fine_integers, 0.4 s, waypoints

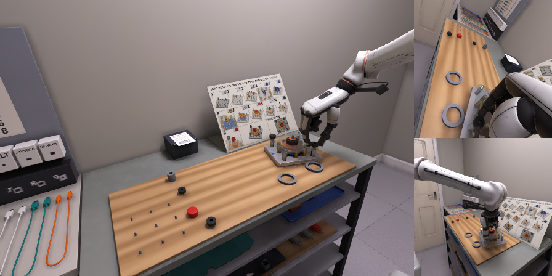R 490 -322 888, 1 3 -100, 70 71 2, 9, tips 19 45 177, 23 87 178, 10 63 98, -14 59 87, -31 57 79. Base. Camera 187 414 1257, 71 -56 -42, -65 -76 -8
49049,-32180,88808,-11901,-29039,-432,861,1889,4540,17709,2319,8735,17797,956,6328,9832,-1407,5907,8719,-3093,5730,7863,0,0,0

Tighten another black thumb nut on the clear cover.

48995,-32114,88924,-11911,-29028,-429,1527,1474,4199,17716,2874,9165,17808,955,6321,9751,-1417,5917,8703,-3053,5728,7862,-9,3,1
